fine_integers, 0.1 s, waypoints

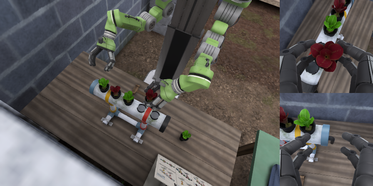R 628 -283 1138, 78 8 -62, 10 -100 0, 65, tips 19 -40 147, 18 41 147, -18 41 147, -18 -41 147. L 692 30 1178, 22 -57 -79, -93 -36 0, 44, tips 18 30 147, 18 -30 146, -18 -31 147, -18 31 147. Base. Camera 1038 100 1825, -47 -16 -87, -45 89 8
62848,-28303,113837,-27865,-1370,-13525,6521,1856,-4046,14667,1842,4075,14657,-1842,4081,14667,-1842,-4067,14691,69242,3018,117791,21995,-15077,7493,4442,1815,3027,14690,1842,-3015,14626,-1842,-3114,14683,-1842,3098,14668,0,0,0

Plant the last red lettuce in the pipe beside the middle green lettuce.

62821,-28271,113849,-27845,-1523,-13476,6476,1856,-4067,14669,1842,4054,14658,-1842,4062,14669,-1842,-4099,14693,72214,577,118378,21447,-15598,7499,4489,1816,2990,14725,1842,-3046,14632,-1842,-2414,14483,-1842,2508,14569,30,-62,-2
